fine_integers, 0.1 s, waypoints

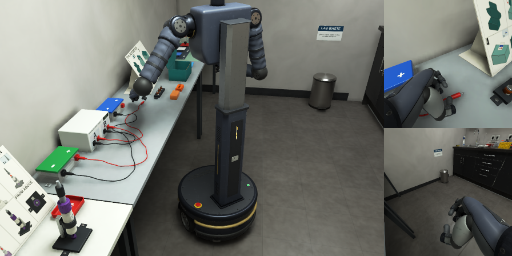R 437 -292 105, 61 -8 -79, -12 -99 1, 13, tips 17 27 106, 17 67 107, 6 43 74, -10 40 66, -22 39 59. L 422 329 40, 30 -36 -88, -76 -65 0, 13, tips 17 -27 106, 17 -67 107, 6 -43 74, -10 -40 66, -22 -39 60. Base. Camera -1361 915 885, 76 -41 -50, -48 -88 -2
43663,-29202,10461,29204,-1672,9972,1292,1709,2727,10583,1743,6693,10738,644,4344,7434,-991,4045,6594,-2172,3940,5922,42187,32939,4002,26009,-11985,6468,1302,1725,-2713,10648,1726,-6711,10736,645,-4319,7380,-1015,-3994,6618,-2166,-3877,5997,0,0,0

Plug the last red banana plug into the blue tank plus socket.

43644,-29232,10463,29169,-1798,9953,1356,1757,2672,10587,1718,6727,10733,640,4349,7449,-995,4063,6568,-2152,3941,5926,43029,31778,1274,26009,-11973,6469,1413,1735,-2718,10648,1691,-6764,10740,645,-4339,7357,-1030,-4110,6458,-2139,-3872,5998,-11,0,5
